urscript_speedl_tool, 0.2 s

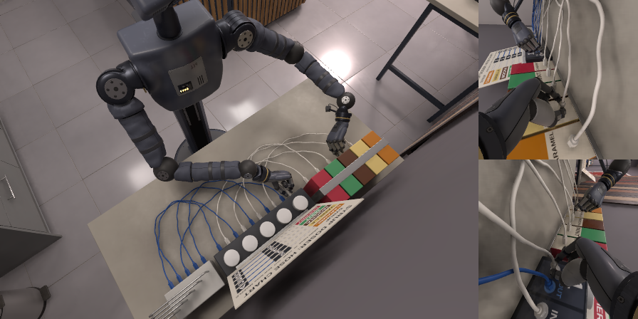R 187 1022 274, 48 60 -64, 80 0 59, 2, tips 17 35 124, 19 59 126, 7 45 63, -10 43 56, -22 42 51. L 429 1022 455, 45 65 -62, 81 0 59, 1, tips 17 -37 123, 20 -61 126, 7 -45 63, -10 -42 57, -22 -42 51. Base. Camera 1937, -2 92 38, 100 2 0

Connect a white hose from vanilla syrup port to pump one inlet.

speedl(in_tool([-0.018, -0.002, 0.023, 0.00, 0.00, 0.00]), a=5) # right
rq_move(255) # right
set_thumb([0.008, 0.032, -0.024]) # right
set_index([0.010, -0.033, -0.029]) # right
set_middle([0.000, 0.000, 0.000]) # right
set_ring([0.000, 0.000, 0.000]) # right
set_little([0.000, 0.000, 0.000]) # right
speedl(in_tool([-0.018, 0.003, 0.021, 0.00, 0.00, 0.00]), a=5) # left
rq_move(255) # left
set_thumb([0.007, -0.023, -0.017]) # left
set_index([0.010, 0.026, -0.021]) # left
set_middle([0.000, 0.000, 0.000]) # left
set_ring([0.000, 0.000, 0.000]) # left
set_little([0.000, 0.000, 0.000]) # left
set_base([-0.001, 0.000, 0.00])
